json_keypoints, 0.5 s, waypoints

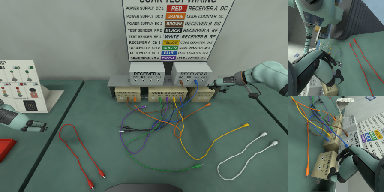R 578 -384 138, 30 -13 -95, 41 91 0, 15, tips 14 20 91, 14 58 92, 5 37 62. L 333 353 201, 32 -12 -94, 34 94 0, 8, tips 15 -25 90, 14 -55 92, 5 -36 62. Base. Head 0 39. Camera 151 0 553, 68 0 -73, 0 -100 0
{"right": {"points": [542.6, -368.6, 251.3, 571.2, -399.7, 137.7, 585.3, -368.1, 137.9], "thumb": [14.2, 20.3, 90.7], "index": [14.0, 58.5, 91.8], "middle": [5.1, 36.6, 62.5]}, "left": {"points": [294.5, 367.2, 313.3, 338.3, 365.8, 200.7, 328.7, 339.3, 200.8], "thumb": [14.6, -24.7, 90.3], "index": [14.5, -54.7, 91.7], "middle": [5.3, -36.5, 62.5]}, "base": [0.0, 0.0, 0.000], "head": [0.000, 0.681]}

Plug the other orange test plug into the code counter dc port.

{"right": {"points": [550.5, -383.7, 146.3, 579.5, -417.1, 33.4, 594.5, -386.6, 33.4], "thumb": [13.9, 20.6, 91.1], "index": [14.0, 57.5, 91.8], "middle": [4.7, 37.1, 62.0]}, "left": {"points": [295.0, 367.5, 313.1, 338.8, 366.1, 200.4, 329.0, 339.1, 200.6], "thumb": [14.4, -24.7, 90.3], "index": [14.2, -54.4, 91.6], "middle": [5.1, -37.0, 62.4]}, "base": [0.1, 0.0, 0.000]}
